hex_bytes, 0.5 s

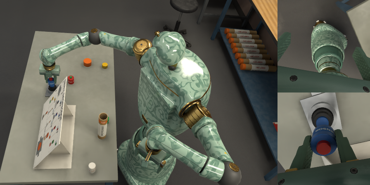R -351 1300 1134, -1 100 -1, 100 1 4, 38. L 198 1081 535, 0 100 0, -78 0 62, 110. Base. Camera 1409, 11 76 64, 99 -15 0

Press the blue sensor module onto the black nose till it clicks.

8AF80392D800800800BD4800800800800800800000800800800
